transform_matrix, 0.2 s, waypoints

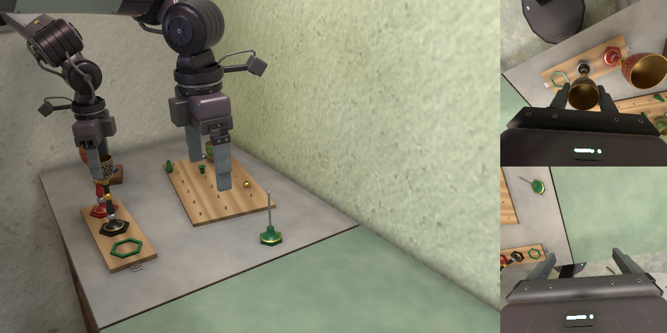R 527 -263 1112, 0 0 -100, 0 -100 0, 110. L 406 118 992, 0 0 -100, 42 91 -1, 51. Base. Camera 320 -886 1406, 37 83 -42, 90 -43 -6
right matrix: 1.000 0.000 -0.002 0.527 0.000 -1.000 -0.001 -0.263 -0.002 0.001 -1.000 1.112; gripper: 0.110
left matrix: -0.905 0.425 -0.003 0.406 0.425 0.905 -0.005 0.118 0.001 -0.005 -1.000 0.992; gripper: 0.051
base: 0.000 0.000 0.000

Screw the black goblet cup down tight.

right matrix: 1.000 0.000 -0.003 0.527 0.000 -1.000 -0.001 -0.264 -0.003 0.001 -1.000 1.111
left matrix: -0.624 0.782 0.000 0.406 0.782 0.624 -0.003 0.118 -0.003 -0.002 -1.000 0.991; gripper: 0.046
